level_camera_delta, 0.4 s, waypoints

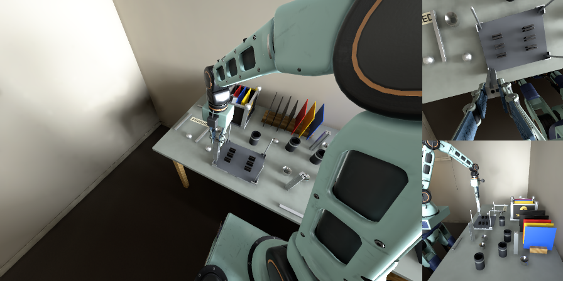R 26 478 374, 2 100 0, 89 -1 -46, 24. Base. Head 28 52. Camera 698, 0 79 62, 100 0 0

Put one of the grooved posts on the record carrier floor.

R500546500500500500477 B500500500
